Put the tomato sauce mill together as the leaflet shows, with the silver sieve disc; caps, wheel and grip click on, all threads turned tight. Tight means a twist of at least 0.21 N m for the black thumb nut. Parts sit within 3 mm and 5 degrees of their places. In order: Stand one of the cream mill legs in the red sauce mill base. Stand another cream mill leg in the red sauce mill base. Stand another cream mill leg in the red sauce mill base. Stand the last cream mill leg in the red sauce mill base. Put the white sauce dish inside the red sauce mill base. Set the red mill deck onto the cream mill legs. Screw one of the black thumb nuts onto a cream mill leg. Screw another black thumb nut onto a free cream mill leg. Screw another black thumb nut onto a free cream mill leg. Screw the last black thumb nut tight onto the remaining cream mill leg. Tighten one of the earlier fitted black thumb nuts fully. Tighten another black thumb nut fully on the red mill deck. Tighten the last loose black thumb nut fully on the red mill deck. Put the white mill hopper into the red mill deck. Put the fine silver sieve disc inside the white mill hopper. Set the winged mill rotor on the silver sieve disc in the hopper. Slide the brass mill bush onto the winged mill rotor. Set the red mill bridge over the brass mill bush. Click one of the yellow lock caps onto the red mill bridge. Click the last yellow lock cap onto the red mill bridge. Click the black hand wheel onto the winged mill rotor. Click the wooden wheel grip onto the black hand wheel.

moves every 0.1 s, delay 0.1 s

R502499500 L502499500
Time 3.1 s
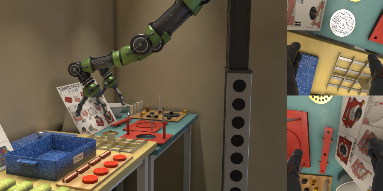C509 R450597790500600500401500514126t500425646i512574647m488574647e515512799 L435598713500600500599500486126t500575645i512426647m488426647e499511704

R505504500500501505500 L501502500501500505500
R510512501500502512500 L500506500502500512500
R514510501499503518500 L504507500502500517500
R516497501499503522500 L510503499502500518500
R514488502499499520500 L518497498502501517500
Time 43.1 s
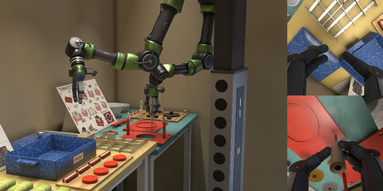C509 R510605758501600500561499421012t500486644i512514646m488514646e584538801 L429570661500600500537500407027t500523645i512479647m488479647e503531704

hold
hold
R502507501
R502516501
R502526501
R501533500
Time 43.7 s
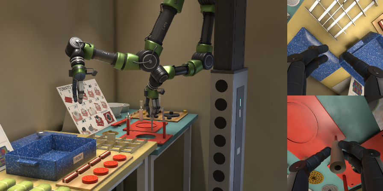C509 R510608759501600500561499421012t500486644i512514646m488514646e584538801 L429570661500600500537500407027t500523645i512479647m488479647e503531704

R501534500
R501532500
R501525500t500507498i500493498m500493497
R501518500t500506498i500495498m500495498
R501510501t500502499i500498499m500498499
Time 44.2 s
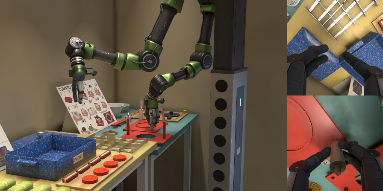C509 R509621758501600500561499421012t500486644i512514646m488514646e582537799 L429570661500600500537500407027t500523645i512479647m488479647e503531704

Rt500499500i500501500m500501500
Rt500498500i500502500m500503500
Rt500497500i500503500m500504500
Rt500496500i500504500m500505500
Rt500493500i500508500m500507500
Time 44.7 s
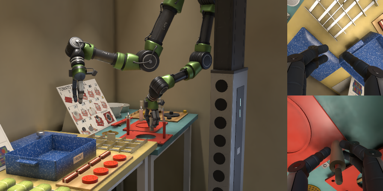C509 R509622759501600499561499421019t500482645i512518647m488518646e581537798 L429570661500600500537500407027t500523645i512479647m488479647e503531704

Rt500493501i500506500
R502500500
hold
Ri500501500
R501499500
R501497500
R501488500
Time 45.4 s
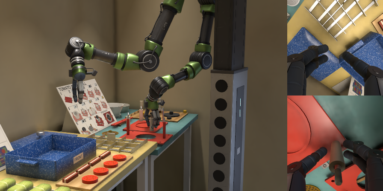C509 R510622759501600500561499421031t500476646i512524647m488524646e581537798 L429570661500600500537500407027t500523645i512479647m488479647e503531704

R501477500
R502463501
R502453501
R501450502
R501453506500501500500
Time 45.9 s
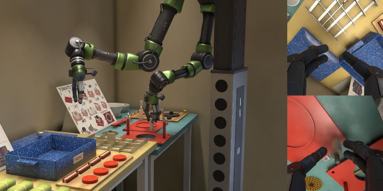C509 R510613759501600499561499421031t500476646i512524647m488524646e583537801 L429570661500600500537500407027t500523645i512479647m488479647e503531704

R499461518500502499500
R498469532500504500500
R496477549500505500500
R495484561501507500500
R494490569501508500500
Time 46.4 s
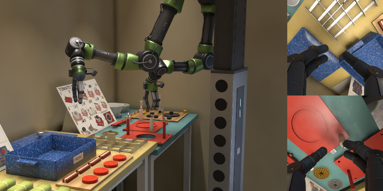C509 R508597769501600499558498418031t500476646i512524647m488524646e589538807 L429570661500600500537500407027t500523645i512479647m488479647e503531704

R494494572501509500500
R494498572501510500500
R494500572501511501500
R493502572501512501500
R493503573501512501500
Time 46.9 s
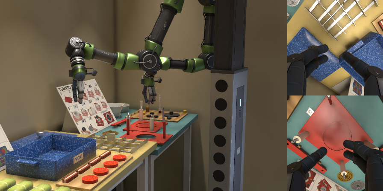C509 R505595798501600499546498411031t500476646i512524647m488524646e594539811 L429570661500600500537500407027t500523645i512479647m488479647e503531704

R494504573501512501500
R494505573501512501500
R493506573501512501500
R493506573501513500500
R493507573501513500500
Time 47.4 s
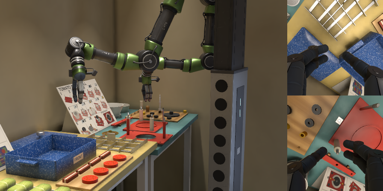C509 R501597827500600499531499405031t500476646i512524647m488524646e592539811 L429570661500600500537500407027t500523645i512479647m488479647e503531704

R493507573501513500500
R493508573501512501500
R493508573501512501500
R493509572501511501500
R493509572501511500500
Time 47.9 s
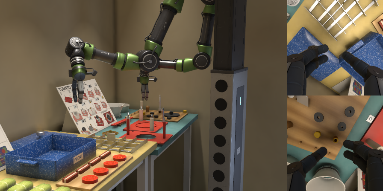C509 R498600853500600499515499401031t500476646i512524647m488524646e584538814 L429570661500600500537500407027t500523645i512479647m488479647e503531704

R493509572501510500500
R493509572501509500500
R493509568501508500500
R494508563501507501500
R496506551501505501500
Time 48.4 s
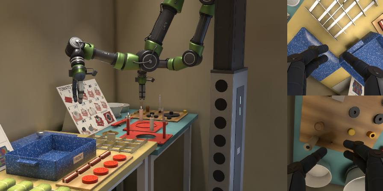C509 R495604881500600499502499400031t500476646i512524647m488524646e570534824 L429570661500600500537500407027t500523645i512479647m488479647e503531704

R498504539
R499502524501502500500
hold
hold
hold
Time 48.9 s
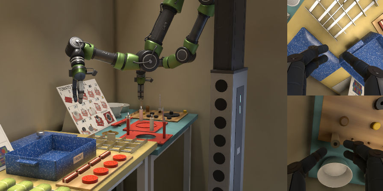C509 R493606896500600499497499400031t500476646i512524647m488524646e563530832 L429570661500600500537500407027t500523645i512479647m488479647e503531704

hold
R502510500
R502521500
R502534500
R501539500t500503500i500496500m500496500
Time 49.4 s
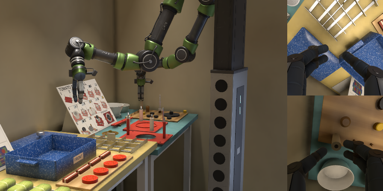C509 R493611897500600500497500400031t500476646i512524647m488524646e561530833 L429570661500600500537500407027t500523645i512479647m488479647e503531704

R502538500t500503499i500497499m500498500
R502530500t500503500i500497500m500498500
R502519500t500503499i500498499m500498499
Rt500507498i500495499m500495499
Rt500501500i500499500m500499500
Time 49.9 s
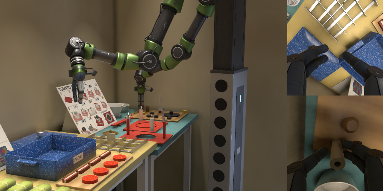C509 R493622897500600500497500400024t500479645i512521646m488521646e557527836 L429570661500600500537500407027t500523645i512479647m488479647e503531704

Rt500503499i500497500m500497500
Rt500502501i500497501m500497501
hold
Rt500502501i500496500m500496500
Rt500503501i500495500m500495500
Rt500504500i500500499m500495500
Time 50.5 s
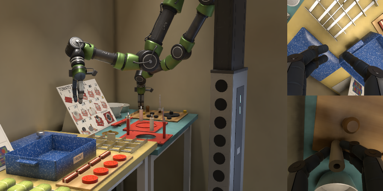C509 R493623897500600500497500400015t500484645i512516647m488515646e556526837 L429570661500600500537500407027t500523645i512479647m488479647e503531704

Rt500499500i500501500
Rt500503499i500496499m500498499
Rt500507497i500492498m500496498
Rt500507497i500494498m500497498
Rt500507497m500496498
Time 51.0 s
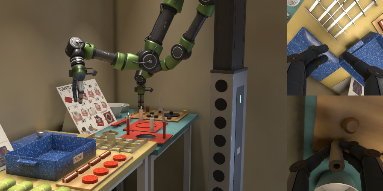C509 R493623897500600500497500400012t500485645i512515647m488514646e556526837 L429570661500600500537500407027t500523645i512479647m488479647e503531704

Ri500495498m500495498
Ri500494498
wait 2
R501492500
R501484500
R501476500
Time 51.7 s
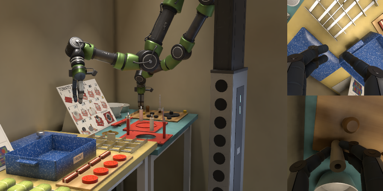C509 R493621897500600500497500400012t500486645i512515646m488514646e557527836 L429570661500600500537500407027t500523645i512479647m488479647e503531704

R502472499
R504473493
R508477484
R512479470500499500500
R517480457
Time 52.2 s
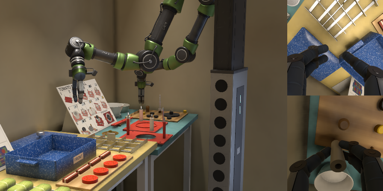C509 R494611893500600500497500400012t500486645i512515646m488514646e565532830 L429570661500600500537500407027t500523645i512479647m488479647e503531704

R521480446500498500500
R524480438500497500500t500507498i500492498m500493498
R525480434500497500500t500508497i500492497m500493497
R526480433500497500500t500509497i500491497m500492497
R526481433499497500500
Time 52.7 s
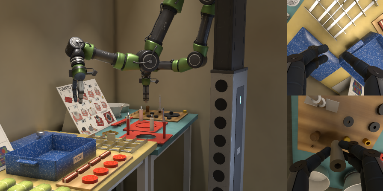C509 R503603869500600501500501400011t500486645i512515646m488513646e583538816 L429570661500600500537500407027t500523645i512479647m488479647e503531704

R526482433499496500500
R526483433499496500500
R526483433499496500500
R526484433499496500500
R526485432
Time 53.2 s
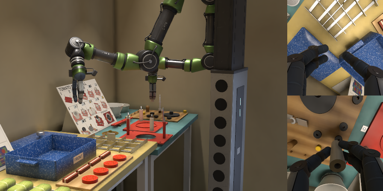C509 R513597844499600501505501400011t500486645i512515646m488513646e597539810 L429570661500600500537500407027t500523645i512479647m488479647e503531704

R526486432499497500500
R526487432499497500500
R525489436
R523492441499498499500
R519497452499498499500
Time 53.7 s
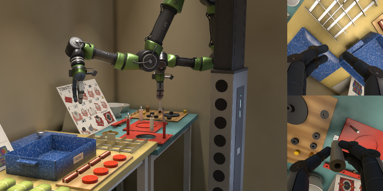C509 R523591817499600501509501400011t500486645i512515646m488513646e610537813 L429570661500600500537500407027t500523645i512479647m488479647e503531704

R514501463
R508503478
R505502489
Rt500506498i500494498m500495498
hold
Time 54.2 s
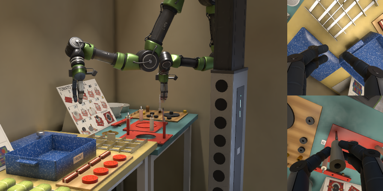C509 R527592806500600501511501401011t500486645i512515646m488513646e611537816 L429570661500600500537500407027t500523645i512479647m488479647e503531704

R501500500
hold
R500505500
R500513500499500499500
R500520500
R500521500498500499500
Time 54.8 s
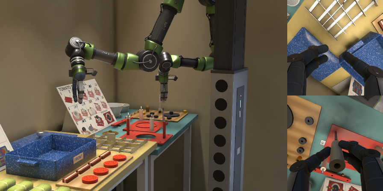C509 R527594805501600500510500401011t500486645i512515646m488513646e610537816 L429570661500600500537500407027t500523645i512479647m488479647e503531704

R500519500
R501516500
R501516500
R501517500500500500500
R501516500
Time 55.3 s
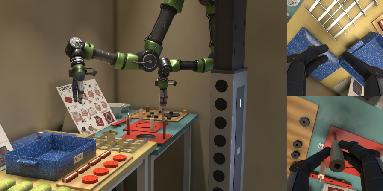C509 R527601805501600498510498401011t500486645i512515646m488513646e610537816 L429570661500600500537500407027t500523645i512479647m488479647e503531704

hold
hold
hold
hold
R501507501
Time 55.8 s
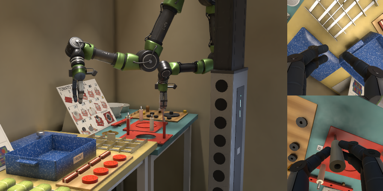C509 R527605805502600498510498401011t500486645i512515646m488513646e609537815 L429570661500600500537500407027t500523645i512479647m488479647e503531704

R501516501
R501527501
R501533500
R501535500
R501532500
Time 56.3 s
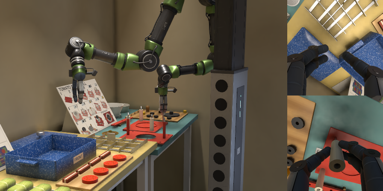C509 R527612806502600499510498401011t500486645i512515646m488513646e608538815 L429570661500600500537500407027t500523645i512479647m488479647e503531704

R501525500
R501518500t500505498i500495498m500497499
R501510500t500502500i500498500m500499500
Rt500499500i500501500m500501500
Rt500498500i500502500m500502500
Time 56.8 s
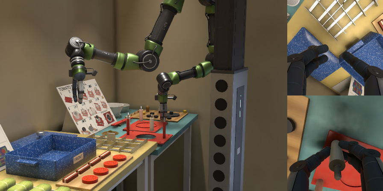C509 R527622805502600498510498401013t500485645i512515647m488514646e605538814 L429570661500600500537500407027t500523645i512479647m488479647e503531704

Rt500497500i500503500m500503500
Rt500496500i500504500m500505500
Rt500492500i500508500m500508500
Ri500506500m500507500
hold
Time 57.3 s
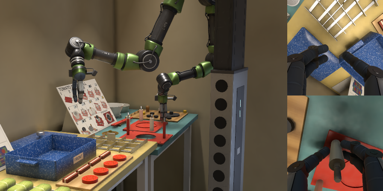C509 R527622805502600498510498401025t500478645i512521647m488520646e605538814 L429570661500600500537500407027t500523645i512479647m488479647e503531704

Rm500503500
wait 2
R501498500
R501489500
R501478500
R501463501
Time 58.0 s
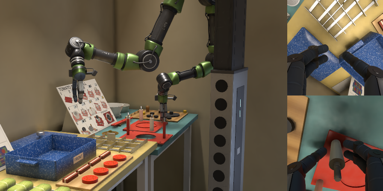C509 R527621805501600498510498401032t500475645i512524647m488524646e606538814 L429570661500600500537500407027t500523645i512479647m488479647e503531704

R502453501i500499500
R501449502500499500500t500504499i500497499m500498500
R499452505501498500500t500502500i500498500
R492461514502497500500t500504499i500497499
R484470524502495500500t500500501i500500501
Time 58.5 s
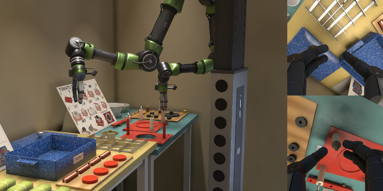C509 R526605806501600498511498401028t500477645i512522646m488523646e609537815 L429570661500600500537500407027t500523645i512479647m488479647e503531704

R475481538503493500500i500501500
R468489548504490501500i500501500
R464497555506488502500t500499500
R462502558506486502500
R462507559507485502500
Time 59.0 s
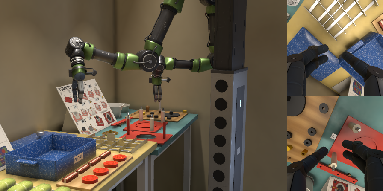C509 R515597822501600503523503403028t500477646i512522646m488522646e604538811 L429570661500600500537500407027t500523645i512479647m488479647e503531704

R461509559507484503500
R461512559507484504500
R462513559507483504500
R462514558507483505500
R462515558507483505500
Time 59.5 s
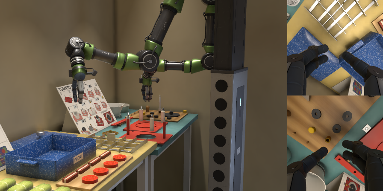C509 R498601846496599511544512411028t500477646i512522646m488522646e592539811 L429570661500600500537500407027t500523645i512479647m488479647e503531704

R462516558507484505500
R462517558506484505500
R462518557506485505500
R462518557505486505500
R464517554504488505500
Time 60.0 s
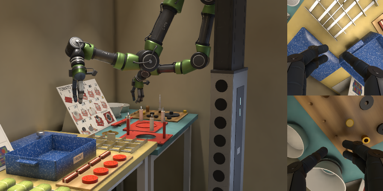C509 R484607867488598517560521423028t500477646i512522646m488522646e581537816 L429570661500600500537500407027t500523645i512479647m488479647e503531704

R467516549503490504500
R474513540502492503500
R480509530502495502500
R489505519
R495502509
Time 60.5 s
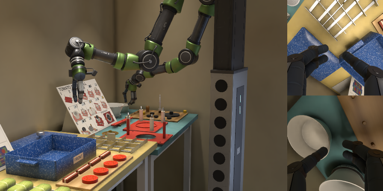C509 R470613886481596519569527432028t500477646i512522646m488522646e564532827 L429570661500600500537500407027t500523645i512479647m488479647e503531704

R500500503500499501500
hold
hold
hold
hold
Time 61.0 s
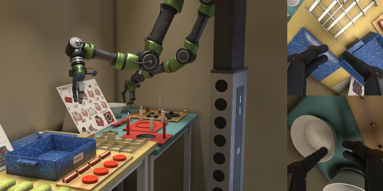C509 R469614887480596519569528433028t500477646i512522646m488522646e563532828 L429570661500600500537500407027t500523645i512479647m488479647e503531704

R500509503
R499518505500501500500
R498523506
R498523505t500504500i500496500m500497500
R497521504t500505500m500496500
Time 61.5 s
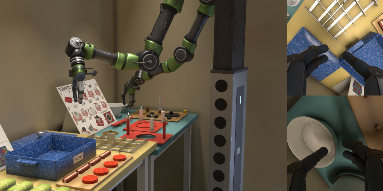C509 R468619889480596519569528433028t500477646i512522646m488522646e560530830 L429570661500600500537500407027t500523645i512479647m488479647e503531704

R498518503i500496500m500496500
R499512502t500503499m500498500
Rt500509496i500493498m500493498
Rt500503499i500498500m500499500
Rt500507498i500495499m500495499
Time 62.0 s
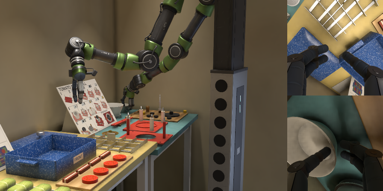C509 R467625890480596519569528433012t500486643i512515645m488515645e552525834 L429570661500600500537500407027t500523645i512479647m488479647e503531704

Rt500500502i500498501m500498501
Rt500501502i500497501m500497501
Rt500500502i500497501m500497501
Rt500503501i500496500m500496500
Rt500505500i500495500m500495500
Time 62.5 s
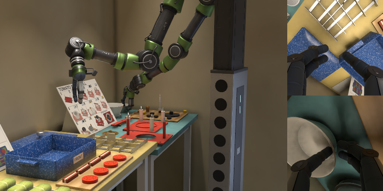C509 R467625890480596519569528433008t500487645i512512647m488512647e552525834 L429570661500600500537500407027t500523645i512479647m488479647e503531704

Rt500505500i500495500m500495500
Rt500505500i500495500m500495500
Rt500499500i500499500m500495500
Rt500512494i500491495m500492496
Rt500523486i500482490m500484491
Rt500532478i500475486m500478486
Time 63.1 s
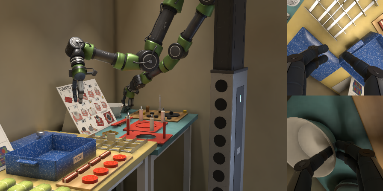C509 R467625890480596519569528433000t500490646i512508647m488507647e552525834 L429570661500600500537500407027t500523645i512479647m488479647e503531704

Rt500530480i500476487
R501498500
hold
hold
hold
hold
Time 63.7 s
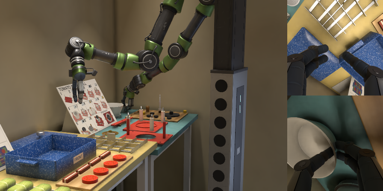C509 R467625890480596519569527433000t500493644i512507646m488506645e551525834 L429570661500600500537500407027t500523645i512479647m488479647e503531704

hold
R502497500
hold
hold
hold
R502498499
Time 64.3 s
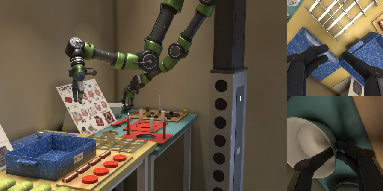C509 R467625890480596519569527433000t500493644i512507646m488506645e552525834 L429570661500600500537500407027t500523645i512479647m488479647e503531704

hold
hold
R502487500
R502474500
R504460495
R506450488
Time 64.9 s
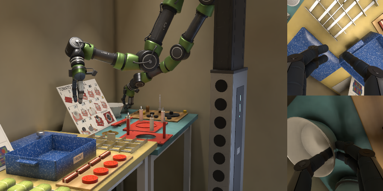C509 R467619890480596519568527432000t500493644i512507646m488506645e557528831 L429570661500600500537500407027t500523645i512479647m488479647e503531704

R511445475500499500500
R516445463
R520449452
R523455444
R525463439
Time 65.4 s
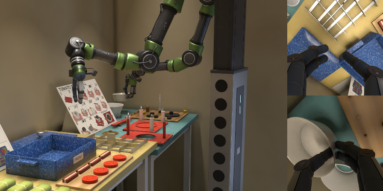C509 R472601878481596519569527433000t500493644i512507646m488506645e571535822 L429570661500600500537500407027t500523645i512479647m488479647e504531704

R526469436
R527475433
R527480432
R528485431
R528488430
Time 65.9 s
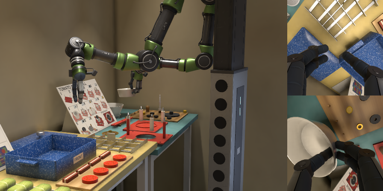C509 R483590851481596519569527433000t500493644i512507646m488506645e589538812 L429570661500600500537500407027t500523645i512479647m488479647e503531704

R528492430
R528495429
R528499429
R528503429
R528507430
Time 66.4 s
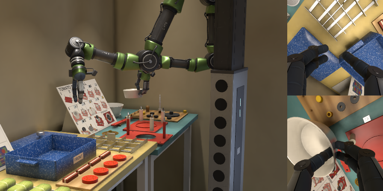C509 R494588823481596519569527433000t500493644i512507646m488506645e602538811 L429570661500600500537500407027t500523645i512479647m488479647e503531704

R528510430
R527515431
R527520432
R525527435
R523534439
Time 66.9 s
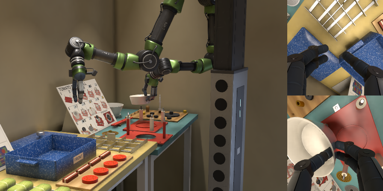C509 R507595793481596519569527433000t500493644i512507646m488506645e603538816 L429570661500600500537500407027t500523645i512479647m488479647e503531704

R520540448
R516544459
R510541473
R506535485
R503522493
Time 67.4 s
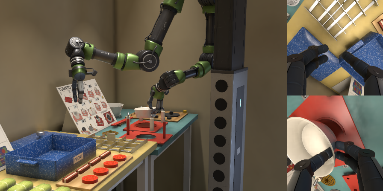C509 R512610778481596520569527433000t500493644i512507646m488506645e597539812 L429570661500600500537500407027t500523645i512479647m488479647e503531704

hold
R502503499t500528481i500475486
hold
hold
hold
hold
